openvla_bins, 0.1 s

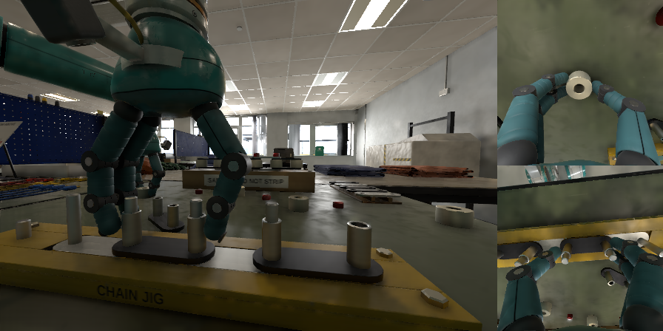R -64 44 149, -1 100 5, -98 -2 20, 73, tips 0 -38 146, 12 52 147, -12 53 147. L -262 60 446, -1 100 5, 91 3 -41, 32, tips 0 25 146, 12 -25 146, -12 -24 147. Base. Camera 101, 0 -100 -5

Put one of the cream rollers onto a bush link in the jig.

128 123 128 128 128 128 192 128 126 128 128 128 128 128 128 128 128 128 128 128 128 128 36 128 128 128 128 128 128 128 128 128 128 128 128
